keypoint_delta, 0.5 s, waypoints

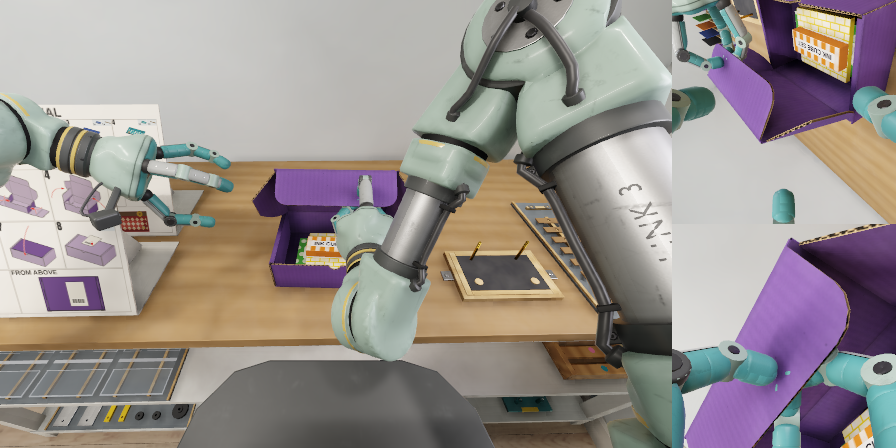R 45 287 383, 1 6 100, 0 100 -6, 3, tips 0 -14 130, 6 5 133, -5 5 133. L -189 249 350, 83 51 22, -42 84 -34, 99, tips 0 58 146, 50 -29 146, -50 -29 146. Base. Head 0 43. Camera 474, 0 68 74, 100 0 0

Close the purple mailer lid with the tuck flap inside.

R501411528503602480503589466t500504500i497496496m503496496 L501500501498504497502497500t500499501i500500500m500500500 B500500500
